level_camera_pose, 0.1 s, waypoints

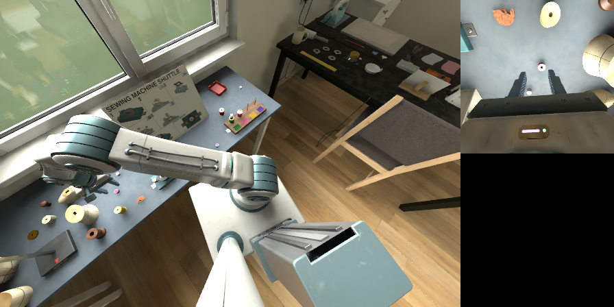R -543 698 157, 0 100 0, -74 0 -67, 44. Base. Camera 764, 0 90 43, 100 0 0
R364674289500600500426500433044 B500500500

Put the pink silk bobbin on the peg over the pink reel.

R362675288499600500426500433044
